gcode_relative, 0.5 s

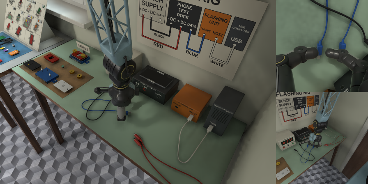R 609 -24 27, 13 11 -98, 72 68 17, 14, tips 0 -20 158, 30 125 157, 0 17 160, -30 124 157. Camera 248 -457 676, 52 50 -69, 71 -70 3

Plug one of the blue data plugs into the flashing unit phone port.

G91 G1 X0.8 Y-0.7 Z-8.3 A0.0 B0.1 C-4.1 S14.3
